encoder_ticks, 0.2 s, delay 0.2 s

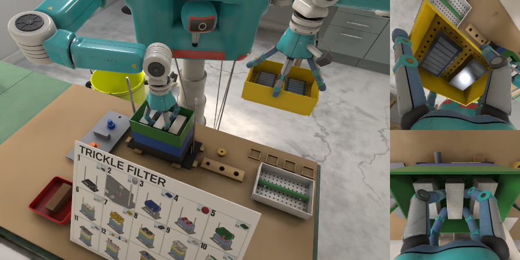R joints 74 38 -77 114 78 -85 67, 361 -95 158, 0 0 -100, 92 40 0, 41, tips 0 -27 122, 27 0 123, 0 27 123, -27 0 122. L joints 87 65 -60 118 -75 98 45, 385 219 355, 1 0 -100, 89 -46 1, 114, tips 0 63 124, 93 0 112, 0 -64 124, -90 0 114. Torso joints 482. Base. Camera 860 -15 702, -65 3 -76, -1 100 5
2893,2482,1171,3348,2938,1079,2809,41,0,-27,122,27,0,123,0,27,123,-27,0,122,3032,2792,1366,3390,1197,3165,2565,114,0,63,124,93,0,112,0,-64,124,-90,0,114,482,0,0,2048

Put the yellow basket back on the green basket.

2892,2482,1171,3349,2937,1079,2809,43,0,-29,122,29,0,123,0,29,123,-29,0,122,3033,2792,1366,3390,1198,3166,2566,100,0,30,123,87,0,116,0,-16,119,-85,0,117,482,0,0,2048
